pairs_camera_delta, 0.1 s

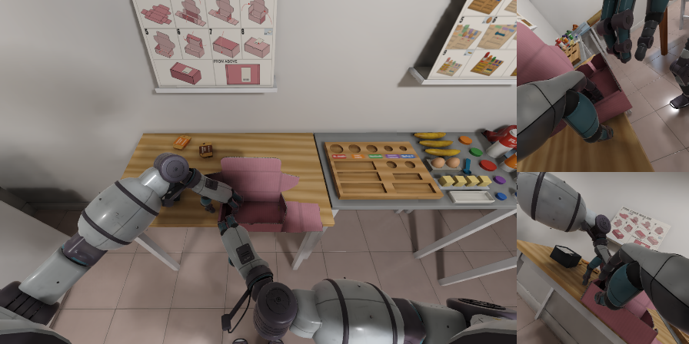R -88 190 628, -30 4 95, -31 -95 -6, 25, tips 21 33 153, 30 84 155, 6 74 152. L -129 136 762, 4 62 78, -100 3 2, 60, tips 21 -18 153, 30 -98 154, 6 -99 154. Base. Head 0 52. Camera 718, 0 -62 -79

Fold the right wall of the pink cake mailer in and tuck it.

R: position x=+43 y=+5 z=-5 rotation rx=-6.5 ry=-5.3 rz=+2.9 grip=+4 thumb thumb_x=+0 thumb_y=+0 thumb_z=+0 index index_x=+0 index_y=+0 index_z=+0 middle middle_x=-1 middle_y=+9 middle_z=+2 | L: position x=+0 y=-1 z=-2 rotation rx=-0.2 ry=-0.1 rz=+0.0 grip=+19 thumb thumb_x=+0 thumb_y=+11 thumb_z=+0 index index_x=+0 index_y=-11 index_z=+0 middle middle_x=+0 middle_y=-10 middle_z=+0 | base forward=+0 left=+0 turn_left=+0.0 | head pan=-0.1 tilt=+0.0
